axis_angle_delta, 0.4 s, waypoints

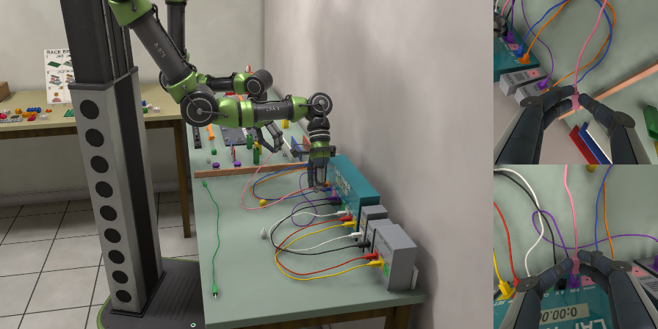R 571 -98 870, -4 5 -100, -28 96 6, 5, tips 0 -12 144, 12 11 146, -12 10 146. L 415 119 890, 48 -18 -86, -74 44 -51, 5, tips 0 12 145, 12 -10 147, -12 -11 147. Base. Camera 597 -1260 1508, -18 88 -44, 98 19 -2

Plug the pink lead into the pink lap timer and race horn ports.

right position: 1.0 2.4 -3.2; rotation: 0.12 0.00 0.99 10.2; gripper: 0.0; thumb: 0.0 1.0 -0.5; index: 0.0 -0.9 -0.4; middle: 0.0 -0.9 -0.4
left position: 1.3 0.8 0.0; rotation: 0.49 -0.09 -0.87 6.1; gripper: 0.0; thumb: 0.0 -0.7 -0.2; index: 0.0 0.6 -0.2; middle: 0.0 0.7 -0.2
base: 0.0 0.0 0.0
